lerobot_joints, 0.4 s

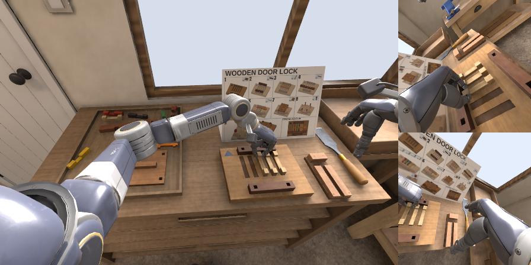R joints 50 84 -56 99 63 -97 37, 530 -241 249, 0 0 -100, 100 0 0, 96, tips 15 -12 123, 21 106 124, 4 106 125, -13 107 122, -28 104 102. L joints 14 70 -73 65 82 -61 -23, 562 -55 55, -5 -4 -100, -38 92 -2, 4, tips 16 -33 124, 16 -59 126, 7 -45 63, -10 -43 56, -22 -42 51. Torso joints 528. Base. Head 20 45. Camera 111 26 571, 66 24 -71, 34 -94 0
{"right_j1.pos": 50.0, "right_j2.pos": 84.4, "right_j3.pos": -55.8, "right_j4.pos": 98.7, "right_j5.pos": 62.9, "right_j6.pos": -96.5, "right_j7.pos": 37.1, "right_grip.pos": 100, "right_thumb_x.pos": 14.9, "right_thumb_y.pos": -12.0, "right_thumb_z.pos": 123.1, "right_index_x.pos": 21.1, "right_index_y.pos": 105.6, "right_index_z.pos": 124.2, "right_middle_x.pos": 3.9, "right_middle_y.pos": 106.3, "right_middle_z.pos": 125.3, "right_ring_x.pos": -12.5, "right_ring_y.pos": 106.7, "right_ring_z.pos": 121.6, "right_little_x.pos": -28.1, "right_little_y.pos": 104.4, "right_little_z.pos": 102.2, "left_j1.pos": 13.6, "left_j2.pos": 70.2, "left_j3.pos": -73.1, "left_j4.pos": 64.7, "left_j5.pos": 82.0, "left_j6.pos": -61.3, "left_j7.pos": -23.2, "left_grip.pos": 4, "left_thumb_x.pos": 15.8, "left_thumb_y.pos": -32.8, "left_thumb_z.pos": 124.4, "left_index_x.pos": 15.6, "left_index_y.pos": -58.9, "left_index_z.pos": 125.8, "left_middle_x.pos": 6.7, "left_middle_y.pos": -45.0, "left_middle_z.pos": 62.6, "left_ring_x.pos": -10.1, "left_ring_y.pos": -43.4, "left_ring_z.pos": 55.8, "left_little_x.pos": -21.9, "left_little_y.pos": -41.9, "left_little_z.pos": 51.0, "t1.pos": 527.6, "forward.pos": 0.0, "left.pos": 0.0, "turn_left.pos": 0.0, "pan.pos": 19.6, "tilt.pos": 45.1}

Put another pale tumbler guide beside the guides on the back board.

{"right_j1.pos": 50.0, "right_j2.pos": 84.4, "right_j3.pos": -55.8, "right_j4.pos": 98.7, "right_j5.pos": 62.9, "right_j6.pos": -96.5, "right_j7.pos": 37.1, "right_grip.pos": 100, "right_thumb_x.pos": 14.9, "right_thumb_y.pos": -12.0, "right_thumb_z.pos": 123.1, "right_index_x.pos": 21.1, "right_index_y.pos": 105.6, "right_index_z.pos": 124.2, "right_middle_x.pos": 3.9, "right_middle_y.pos": 106.3, "right_middle_z.pos": 125.3, "right_ring_x.pos": -12.6, "right_ring_y.pos": 106.7, "right_ring_z.pos": 121.6, "right_little_x.pos": -28.1, "right_little_y.pos": 104.3, "right_little_z.pos": 102.2, "left_j1.pos": 13.6, "left_j2.pos": 70.1, "left_j3.pos": -73.1, "left_j4.pos": 64.7, "left_j5.pos": 82.0, "left_j6.pos": -61.2, "left_j7.pos": -23.2, "left_grip.pos": 10, "left_thumb_x.pos": 16.0, "left_thumb_y.pos": -29.1, "left_thumb_z.pos": 124.5, "left_index_x.pos": 15.6, "left_index_y.pos": -61.4, "left_index_z.pos": 125.8, "left_middle_x.pos": 6.7, "left_middle_y.pos": -45.0, "left_middle_z.pos": 62.4, "left_ring_x.pos": -10.2, "left_ring_y.pos": -43.7, "left_ring_z.pos": 55.6, "left_little_x.pos": -21.3, "left_little_y.pos": -41.1, "left_little_z.pos": 51.6, "t1.pos": 527.6, "forward.pos": 0.0, "left.pos": -0.2, "turn_left.pos": 0.0, "pan.pos": 19.6, "tilt.pos": 45.1}
